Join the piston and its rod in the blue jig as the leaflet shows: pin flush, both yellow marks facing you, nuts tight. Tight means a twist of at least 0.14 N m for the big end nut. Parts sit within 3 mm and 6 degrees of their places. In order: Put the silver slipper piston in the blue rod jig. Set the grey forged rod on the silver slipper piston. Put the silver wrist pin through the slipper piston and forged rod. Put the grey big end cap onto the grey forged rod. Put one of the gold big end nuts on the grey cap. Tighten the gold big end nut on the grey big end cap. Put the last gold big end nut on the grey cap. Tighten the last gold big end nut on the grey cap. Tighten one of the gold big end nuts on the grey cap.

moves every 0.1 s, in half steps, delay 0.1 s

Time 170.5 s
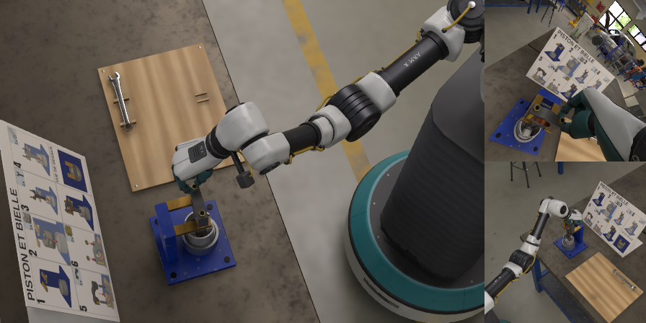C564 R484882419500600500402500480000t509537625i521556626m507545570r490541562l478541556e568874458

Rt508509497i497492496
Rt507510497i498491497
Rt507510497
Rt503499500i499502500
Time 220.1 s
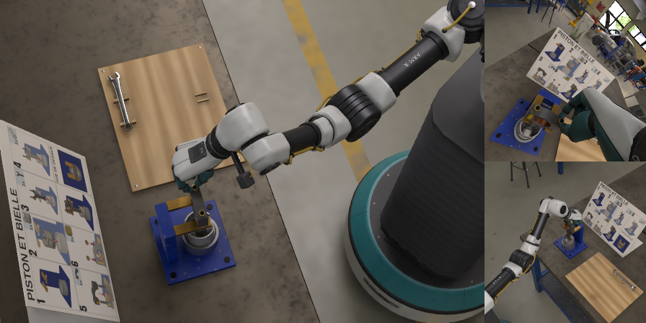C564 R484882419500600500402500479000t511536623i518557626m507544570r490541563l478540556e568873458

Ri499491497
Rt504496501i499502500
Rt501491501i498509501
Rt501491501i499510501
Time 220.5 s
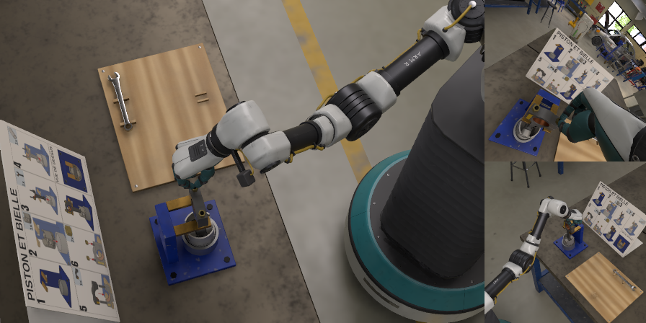C564 R484881420500600500402500480000t516536623i517554624m507544570r490541563l478540556e568873458

Rt497494501i501509502
Rt492499500i506504501
Rt488503500i510497500
Rt489506500i510494500
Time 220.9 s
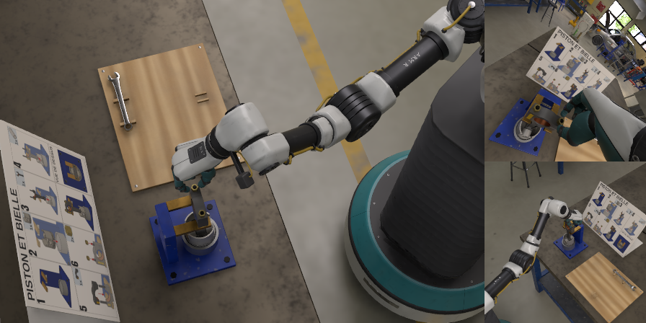C564 R484883419500600500402500480007t509531624i522561625m507544570r490541563l478540556e568874458

Rt495507500i505493500
Rt503509500i499492499
Rt508510499i495490497
Rt509506500i495492498
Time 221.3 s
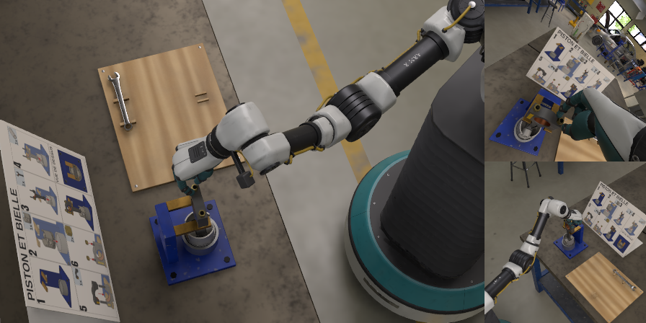C564 R484882419500600500402500480000t506539624i526554625m507544570r490541563l478540556e568874458

Rt508505499i496493498
Rt508505499
Ri497493497
Rt508506499i497493497
Rt509506498i497493497
Ri497493497
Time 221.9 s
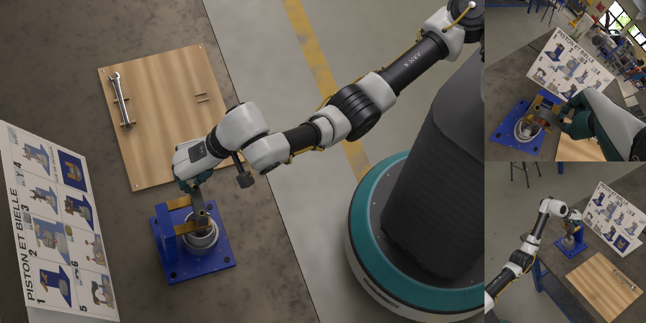C564 R484882419500600500402500480000t508538624i522555626m507544570r490541563l478540556e568873458

hold
Rt508507498i497492497
Rt502497500i498501499
Rt500494500i500505500
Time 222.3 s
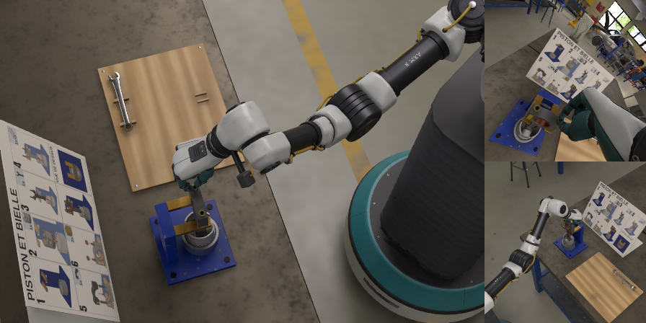C564 R484881419500600500402500480000t513539623i519553625m507544570r490541563l478540556e568873458

Rt498491501i502509501
Rt497494500i502508501
Rt495498501i504503501
Rt493502500i506498500
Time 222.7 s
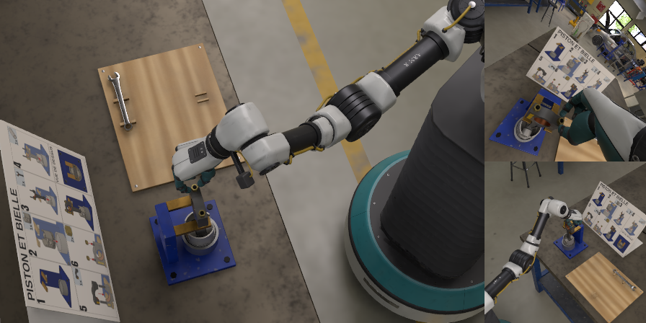C564 R484883419500600500402500480007t509531624i521561625m507544570r490541563l478540556e568874458

R504494500t493505500i507496500
Rt496506500i504495500
Rt501507499i499493499
Rt507509499i496491498
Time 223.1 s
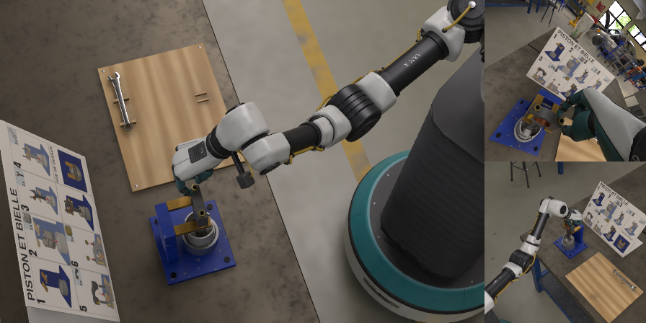C564 R484882419500600500402500480000t503537624i527556625m507544570r490541563l478540556e568874458

Rt509509498i495490497
Rt509505500i496493498
hold
Ri497494498
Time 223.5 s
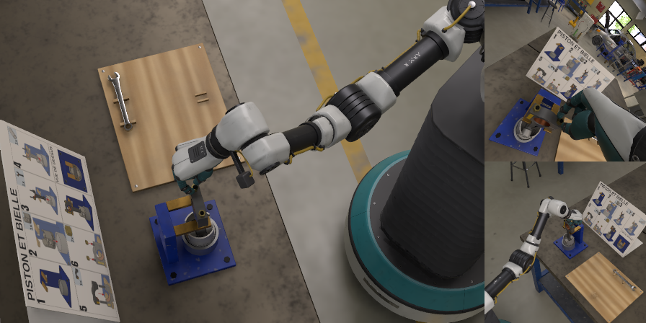C564 R484882419500600500402500480000t507538624i523555626m507544570r490541563l478540556e568873458

hold
Rt508505499
hold
Ri498493497
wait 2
Rt500498500i500501500
Rt499496500i503504500
Rt498496500
Rt498498500i503502500
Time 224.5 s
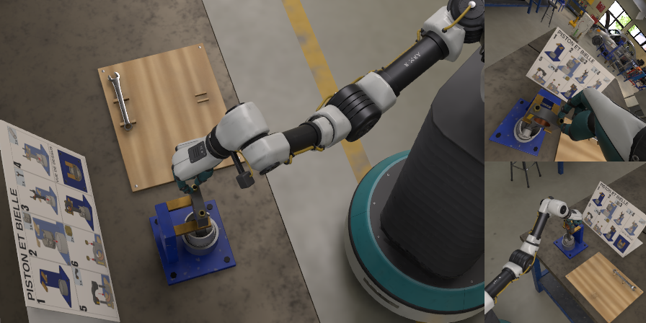C564 R484883419500600500402500479001t506535624i525558626m507544570r490541563l478540556e568874458

Rt497500500i502500500
Rt497502500i502498500
Ri502498500
Rt502504499i500496499
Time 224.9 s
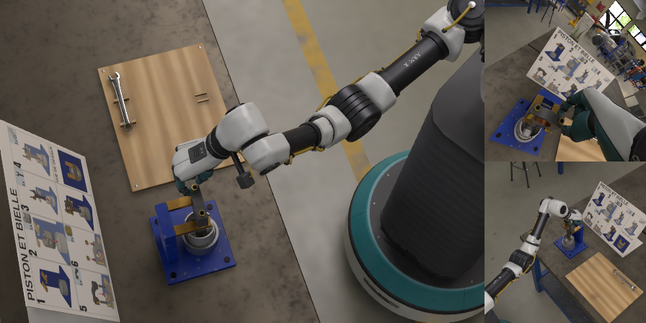C564 R484882419500600500402500480000t503535624i527557626m507544570r490541563l478540556e568874458

Rt506507499i497493498
Rt509509499i495490497
Rt509506500i495493498
hold
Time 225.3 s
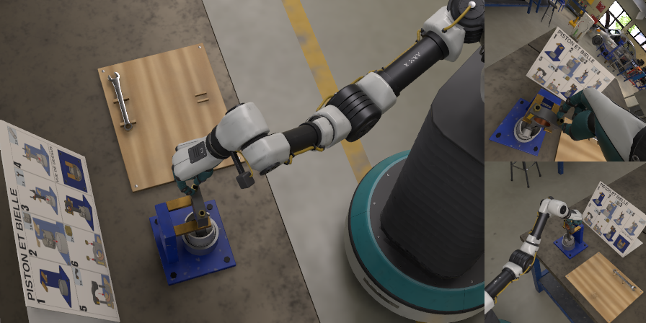C564 R484882419500600500402500480000t506539624i525554625m507544570r490541563l478540556e568873458

hold
Ri498494498
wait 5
Rt505508498i498492497
Rt502504499i500496498
Rt497499499i503501499
Rt497496500i505502500
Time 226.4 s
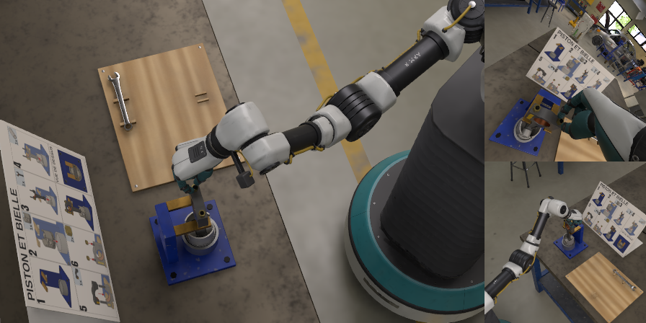C564 R484882419500600500402500480000t505538624i524555625m507544570r490541563l478540556e568873458

Rt500495500i502504500
Rt504494500i496505500
Rt509494500i491506500
Rt510496500i491504500
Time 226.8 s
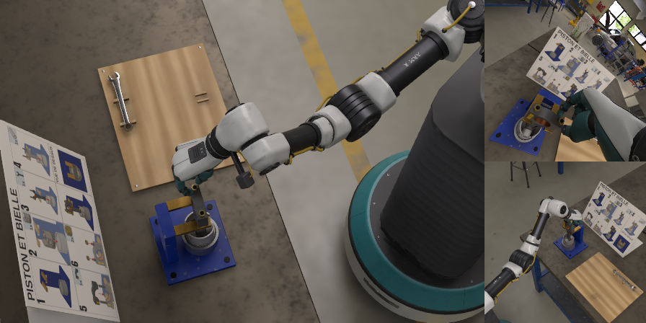C564 R484883419500600500402500480004t507533624i524559625m507544570r490541563l478540556e568874458

Rt499501500i501500500
Rt502500500i497501500m500500503r500500502l500500501
Rt502500500m500499504l501499503
Rt505498500i495502500
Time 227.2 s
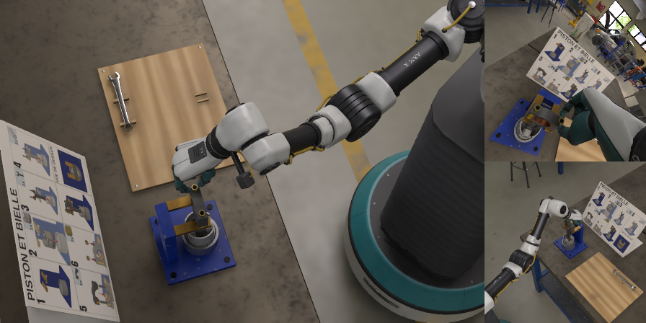C564 R484882419500600500402500480006t511531624i519562625m507544572r490541564l478540557e568874458

R503488501r500500502
R504480500i499501500
R504476500
R504476500
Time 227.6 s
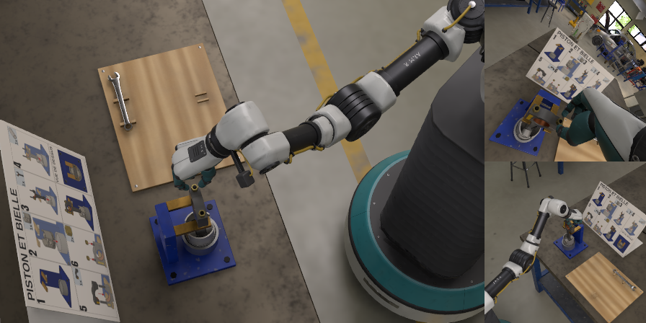C564 R484880419500600500402500480009t515530624i515564625m507543574r490541566l479539559e568872458

R503482501
hold
hold
hold
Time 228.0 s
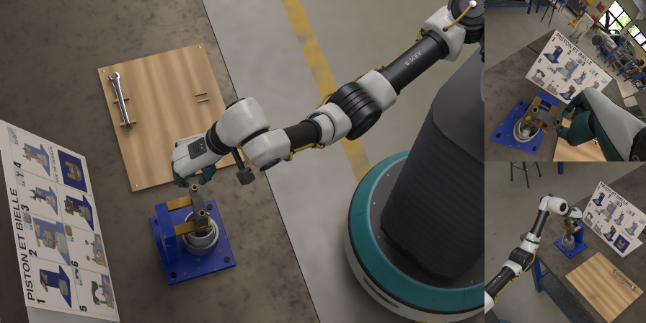C564 R484878419500600500402500480009t515530624i515564625m507543574r490541566l479539559e568870458

hold
R506496500 B501500499
R510496498 B503501497
R512496497 B505502496
R515498494500498500500 B507502494
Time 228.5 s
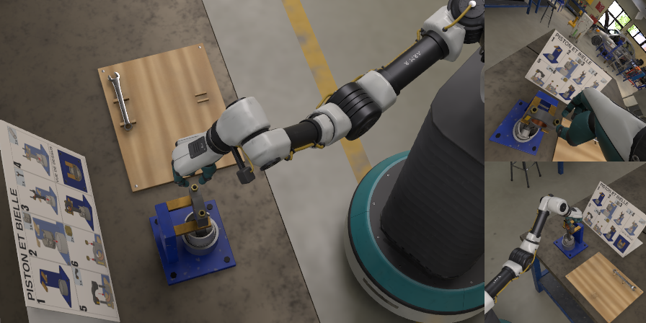C564 R484878419500600500402500480009t515530624i515564625m507543574r490541566l479539559e568871457

R519498494500496500500 B509503491
R522498495500494500500 B511504490
R526496494 B512504489
R527496491500494500500 B513504488
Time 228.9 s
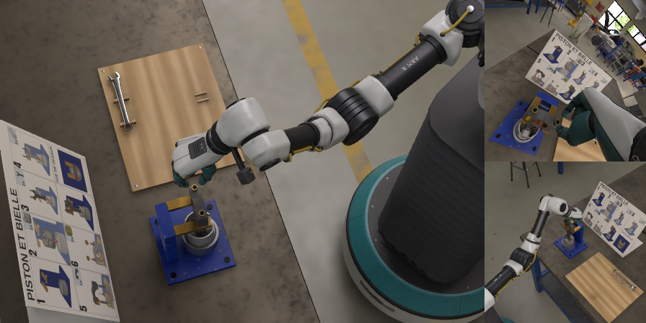C564 R484878419500600500402500480009t515530624i515564625m507543574r490541566l479539559e567874455

R528496495500494500500 B514505486
R528494495500494500500 B515505486
R529496492500494500500 B515505486
R527496491500494500500 B514505486
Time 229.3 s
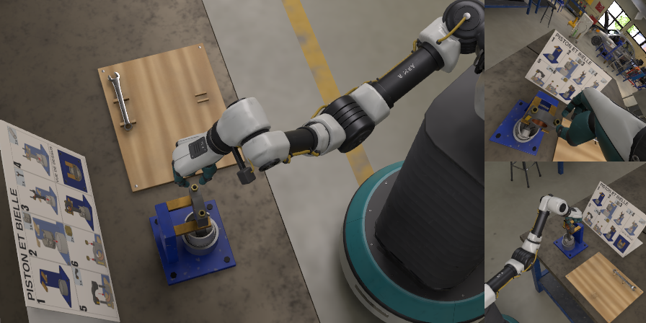C564 R484878419500600500402500480009t515530624i515564625m507543574r490541566l479539559e565878453

R527496493500494500500 B514505487
R527496493 B513504488
R523498493500496500500 B512504489
R520496496502496499500 B510503490
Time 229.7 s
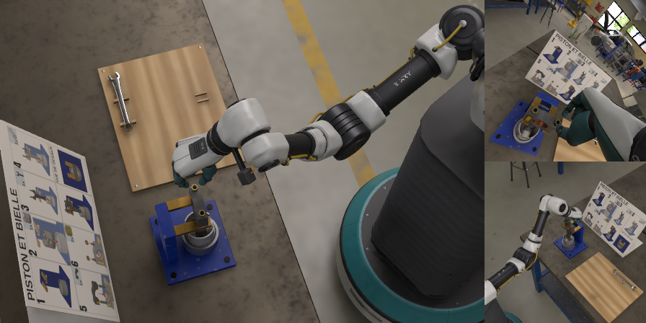C564 R484878419500600500402500480009t515530624i515564625m507543574r490541566l479539559e563881450

R518494497500496500500 B509503492
R516496498 B507502494
R510496498500498500500 B504502496
R506496500
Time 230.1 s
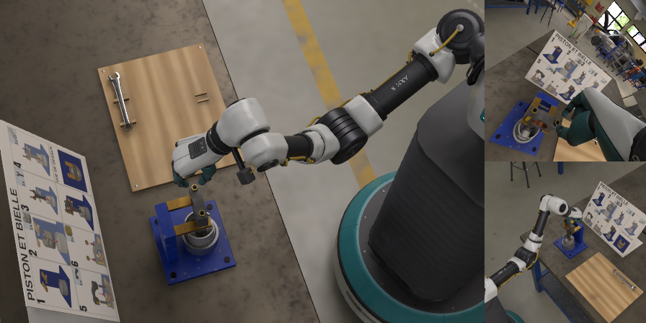C564 R484878419500600500402500480009t515530624i515564625m507543574r490541566l479539559e562883449

hold
R504496500
hold
hold
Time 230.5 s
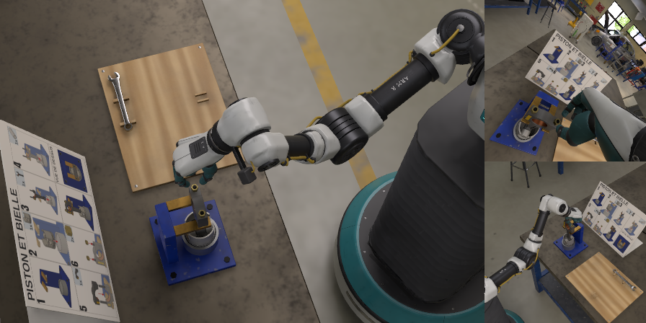C564 R484878419500600500402500480009t515530624i515564625m507543574r490541566l479539559e562882449

hold
hold
hold
R503496501490496496500t500501500i500499500
R501498504478494489500t500505499i500495499m500500498r500500498l500500499
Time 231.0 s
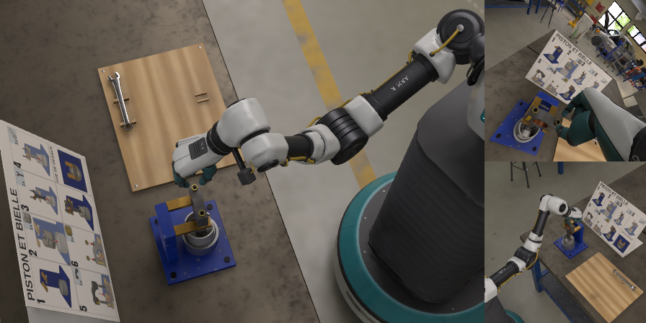C564 R484878419502600495402501478008t515530624i515563625m507543574r490541566l479539559e562883450

R497498508467490481500t500502500i500498500m499500500r499500500l500499500
R497498508459488478500t500506499i501495499m500500498r500500498l500500499
R499498509453486476500t500498501i500502501m500500501r500500501l500500501
R500500506451486475500
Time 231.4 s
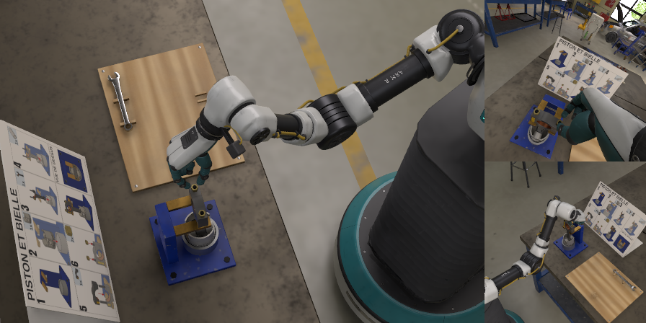C564 R484879419517594471405508470002t515534624i516560625m507543573r490540565l479539559e555884462

R499500507453486476500
R498502505453486476500
R500502504451486475500
R500504504451486475500
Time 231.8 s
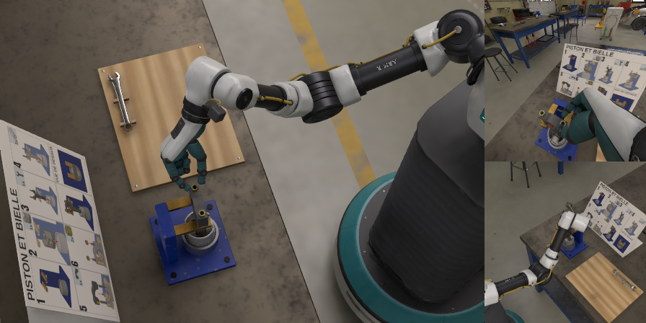C564 R484879420537575445411512457007t515531625i516562626m507543574r490540566l479539560e551886479

R498502505453486474500
R498504505453488474500
R499506503451488475500
R499508503453488476500
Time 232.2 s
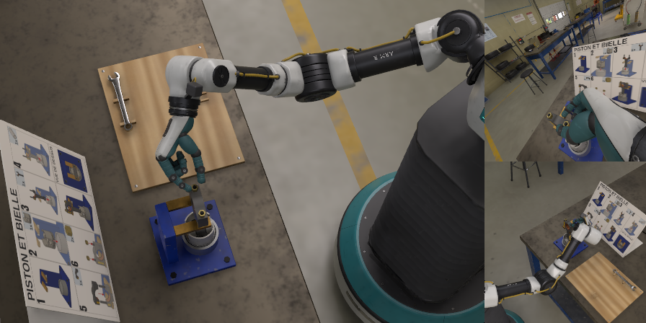C564 R484879420554545429418510444007t515531625i516562626m507543574r490540566l479539560e550887490

R499508503462490481500
R501506502476494488500
R502506499487498494500
R504504500
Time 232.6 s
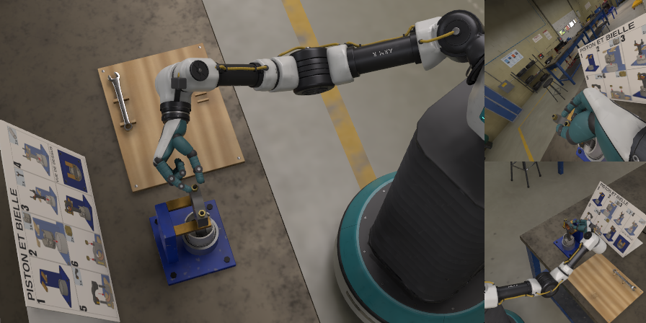C564 R483881420561524425422507438007t515531625i516562626m507543574r490540566l479539560e550886492

R504502500
hold
hold
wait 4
R506502500500498500500
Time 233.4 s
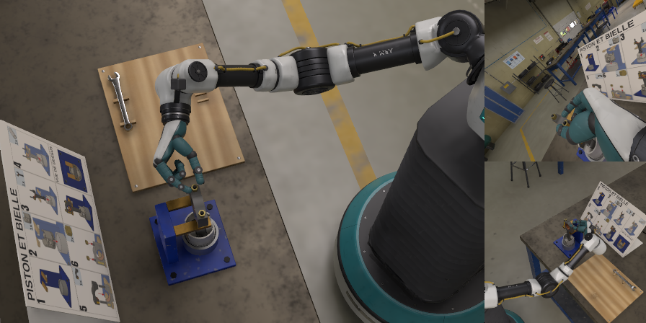C564 R483881420561524425422507438007t515531625i516562626m507543574r490540566l479539560e550886492

R506506500
R504508499
R504506499
R506502500
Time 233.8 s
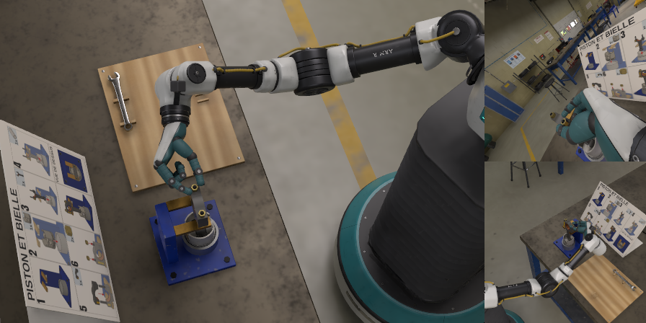C564 R483884420562524425422507437007t515531625i516562626m507543574r490540566l479539560e550886491

R506500500
hold
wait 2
Rt499506500i500494500
hold
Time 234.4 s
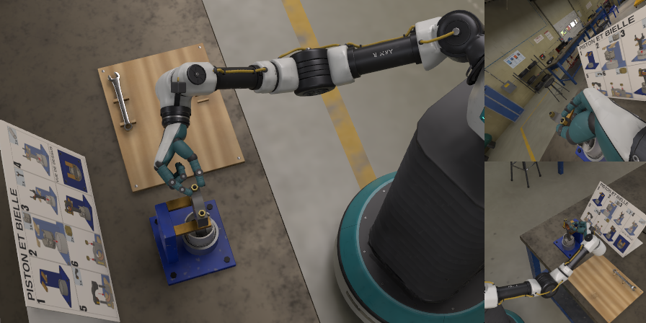C564 R484884420562524425422507437007t515531625i516562626m507543574r490540566l479539560e550887492

Rt500506500i501493500
Rt500502499i500496499
Rt502514495i503485494m500500499r500500499l500500499
Rt503526489i505474488m500500497r500500497l500500497
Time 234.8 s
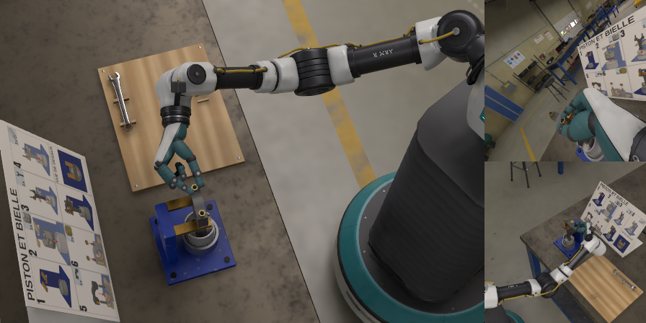C564 R484884420562524425422507437001t515534625i516557626m507543574r490540566l479539559e550887492

Rt505535483i507467482l501500497
Rm500500497r500500497
Rm500500497r500500497l501501498
Rm500500497l501500498
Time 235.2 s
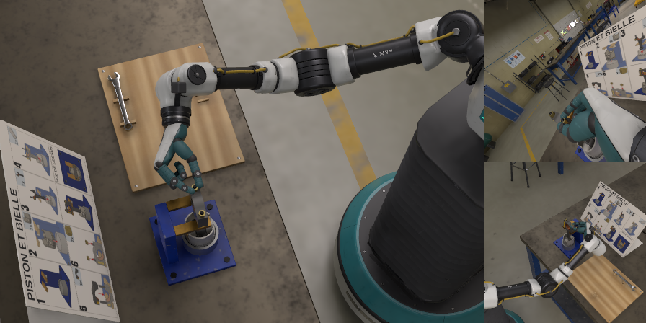C564 R484884420562524425422507437000t515536624i516557626m507543570r490540562l479539556e550887492

Rt505533484m500500497r500500497l500500498
Rm500500497r500500497l500500498
hold
Rm500500497r500501497l500501498
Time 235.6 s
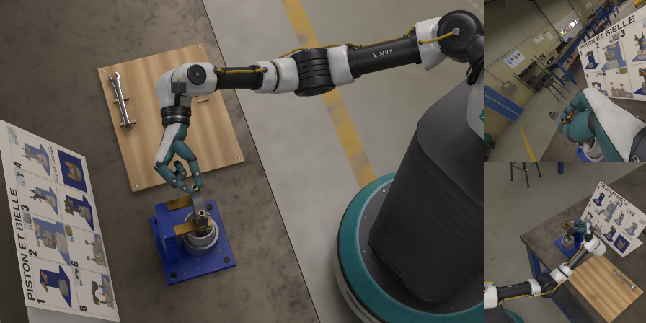C564 R484884420562524425422507437000t515535624i516557626m507543567r491540559l479540554e550887492

R503496501500504500500
R503498501500508500500
R505498502500512500500m500501498r499501499l500501499
R505498502500516500500
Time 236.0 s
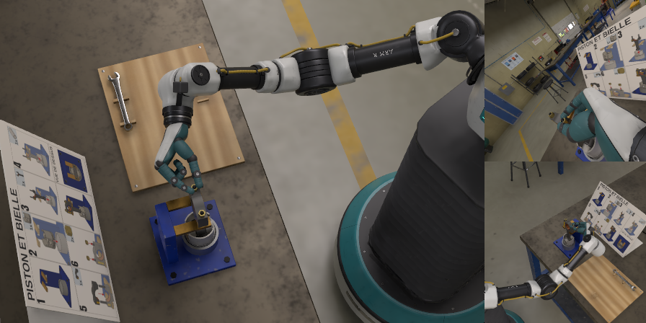C564 R484884420557524421418507443000t515536624i516557626m507544564r490542557l478541552e552890494

R505496502500516500500
R507496501500516500500m500501499r500501499l500501499
R507498501500516500500
R505498502500516500500
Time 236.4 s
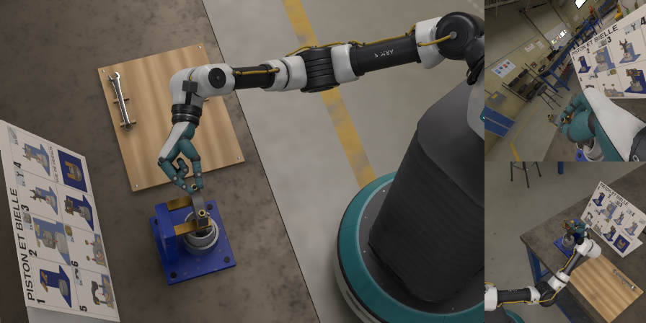C564 R484884420549524416413507451000t514536624i516557626m507545563r490542556l478542551e555896500

R507498501500514500500
R507498501500514500500
R505498502500516500500
R504498500500516500500
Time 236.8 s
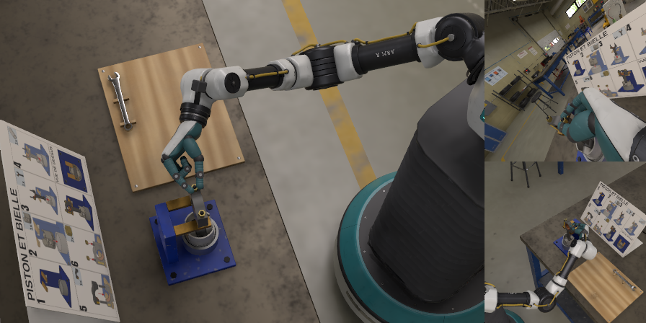C564 R484884420539524411408507461000t514536624i516557626m507545563r490543556l478542551e558900503

R506498500500516500500
R506498500500516500500
R506498500500516500500
R504498500500512500500
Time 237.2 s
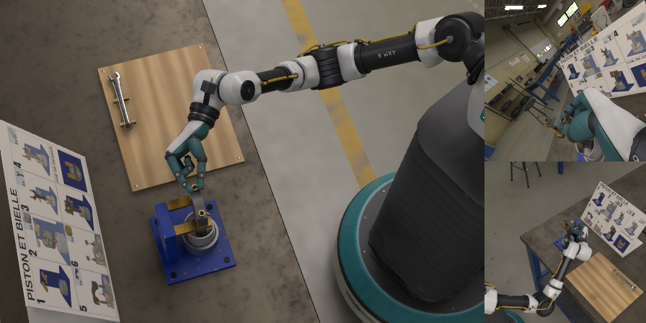C564 R484884420529524407404507472000t514536624i516557626m507545563r490543556l478542551e561904506

R504498500500506500500
hold
hold
R503496501500504500500
R504496500500508500500
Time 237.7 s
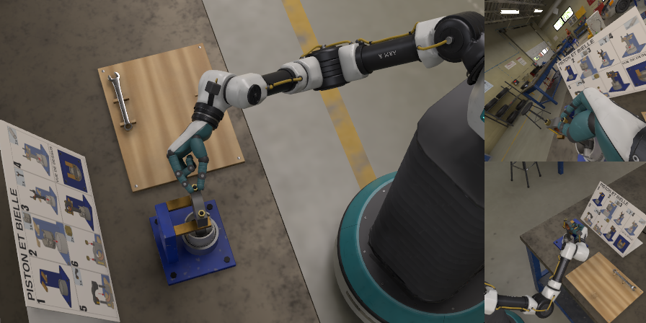C564 R484884420526524407403507475000t514536624i516558626m507545563r490543556l478542551e562905506

R504498500500512500500
R504498500501514502500
R504498500501516502500t507531485r500501500
R504498500500516500500
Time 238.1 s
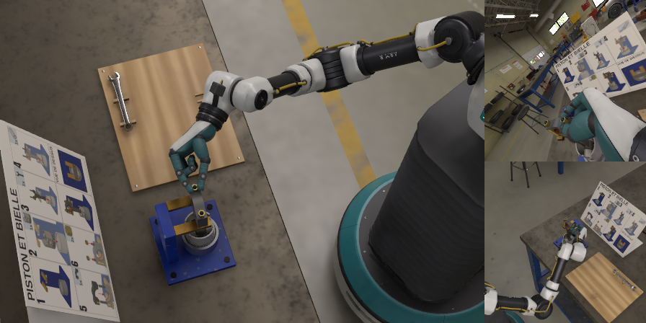C564 R485884420519524405402506482000t514536624i516558626m507545563r490543556l478542551e565908506

R505498502500516500500
R504496505500516500500
R507500506500516500500t496520489i505475485
R507498501500514500500t495519490
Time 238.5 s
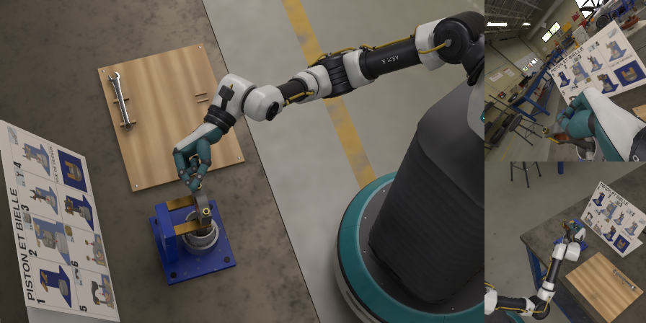C564 R484884420508524403400507494000t525548620i517549623m507545563r490543556l478542551e568912504

R508496499500514500500t490493504i499507502m499498512r500497510l501497509
R506496500500510500500t490494504
hold
Rt492497501i501495499m500501502
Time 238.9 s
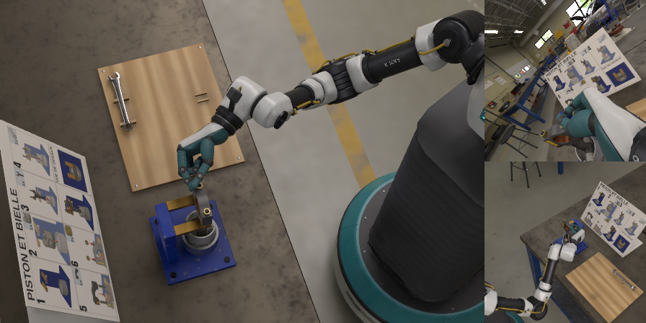C564 R485884420499524403400507502000t523547622i516556625m506543573r490540565l479539559e570914502

Rt494510495i503481492m500500497r500500498l500500498
R502496499500500500500t497521488i506471485r500500497
Rt497524487i507470483m500500497r500500497l501500497
Rt497522487i506472484m500500497r500500497l501501497
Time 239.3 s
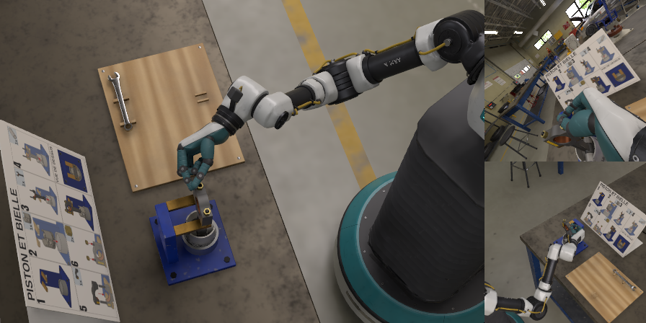C564 R484884420499524403400507503000t524549621i517552624m506543571r490540563l479539557e570914502

Rt496520487m500500497r500500497
Rt496519487i505475485m500500497r500500497l500500498
R504492500t495513491i503480489m500500497r500500497l500500498
R504484500500496500500t491490503i498504502m500500506r500500506l500499505
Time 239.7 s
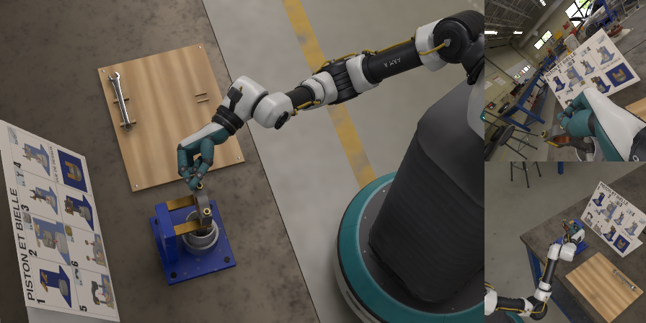C564 R485884420499524403400507502000t525549620i517551624m506544568r490540560l479540555e570914502

R504478500500490500500t492476503i496516503m500500503r500500504l500499503
R503482501501480502500t492476503i496518503m500500506
R503490501500470500500t496483501r500500502l500500502
R503492503500464500500
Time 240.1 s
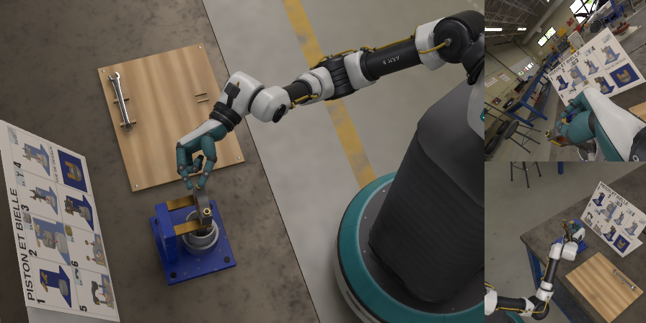C564 R485881420509524403401506492012t518528623i515566627m506544573r490540564l479539558e565909506

R505492502500466500500t499500500
R505494502501476502500t499501501i499501500
R505494502501484502500
R504494500500490500500t499501501
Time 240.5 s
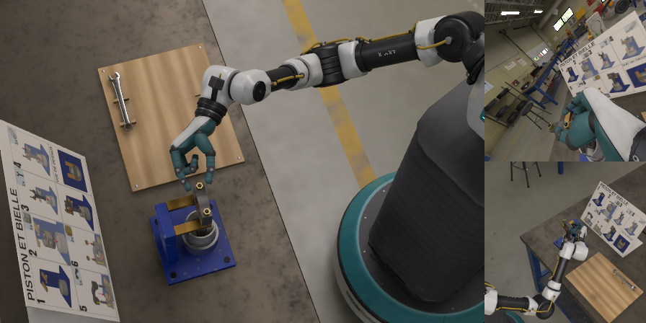C564 R486881421529524407404506472016t516525623i514569627m506544574r490540566l479539560e561903508

R504496500500494500500
hold
Rt500501500
hold
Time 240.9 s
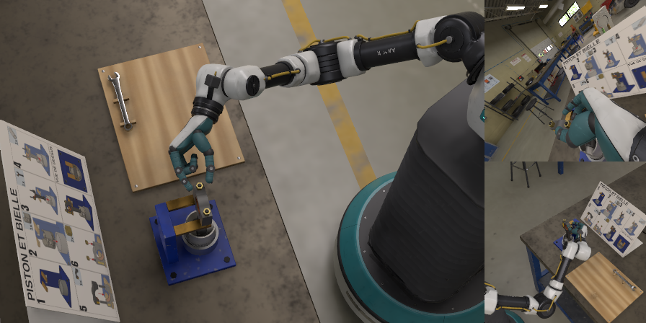C564 R486880421532524409405506468015t516527624i514569627m506544574r490540566l479539560e560902508

hold
R504496499
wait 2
R501500497501488504500i499497500
R499504498500476506500t499503500
R499504496499474507500
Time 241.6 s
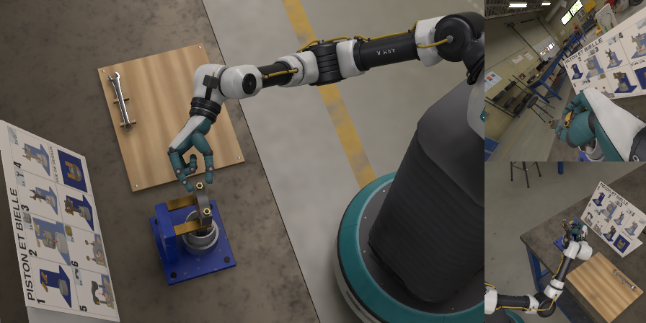C564 R486882421541525412409504458013t515528624i514567627m506543574r490540566l479539560e558900506

R499506498497478508500t500503501
R502506499498486505500
R504506500t500502500
R504504500
